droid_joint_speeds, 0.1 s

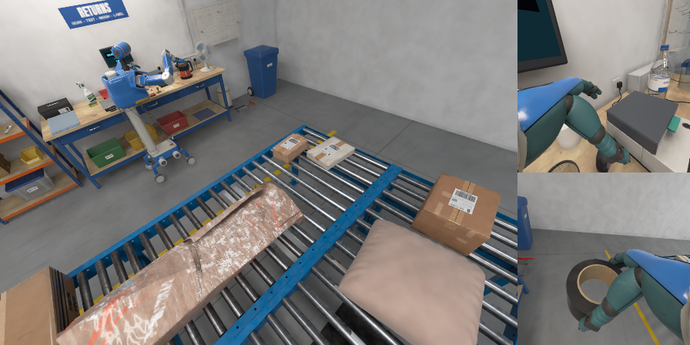R joints 65 72 -29 119 64 -100 99, 571 -234 1263, 28 32 -91, 76 -66 0, 96, tips 15 -14 121, 21 111 120, 4 107 125. L joints -48 61 56 96 -105 39 -135, 347 746 1117, 64 -10 -76, -41 -88 -23, 96, tips 15 20 119, 21 -113 120, 4 -114 121. Torso joints 674. Base. Camera -465 -2773 2012, 43 58 -69, 74 -67 -10

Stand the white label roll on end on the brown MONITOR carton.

[-0.02, 0.01, -0.01, 0.03, -0.02, -0.02, 0.05, 0.02, 0.000, 0.000, 0.000, 0.000, 0.000, 0.000, 0.000, 0.000, 0.000, 0.13, 0.04, -0.09, 0.09, -1.07, 0.40, 1.12, 0.00, 0.000, 0.000, 0.000, 0.000, 0.000, 0.000, 0.000, 0.000, 0.000, 0.004, 0.000, 0.000, 0.00]
